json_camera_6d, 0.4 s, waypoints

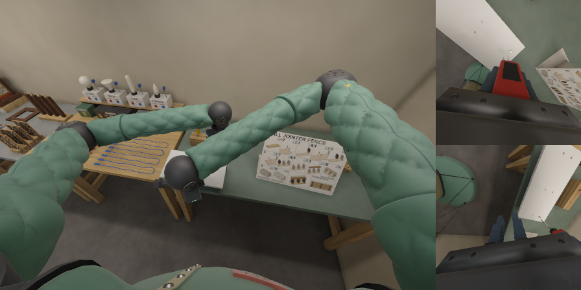R -88 166 599, 1 46 89, -33 -83 44, 18. L 11 12 754, 2 60 80, 93 -30 20, 42. Base. Camera 868, 0 -67 -74
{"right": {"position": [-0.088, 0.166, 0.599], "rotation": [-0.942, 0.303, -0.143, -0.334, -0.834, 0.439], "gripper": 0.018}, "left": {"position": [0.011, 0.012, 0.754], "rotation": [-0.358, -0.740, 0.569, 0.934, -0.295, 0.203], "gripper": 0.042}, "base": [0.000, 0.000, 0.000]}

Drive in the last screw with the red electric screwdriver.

{"right": {"position": [-0.087, 0.166, 0.601], "rotation": [-0.943, 0.302, -0.143, -0.334, -0.833, 0.441], "gripper": 0.018}, "left": {"position": [0.015, 0.004, 0.766], "rotation": [-0.358, -0.740, 0.569, 0.933, -0.296, 0.202], "gripper": 0.032}, "base": [0.000, 0.000, 0.000]}
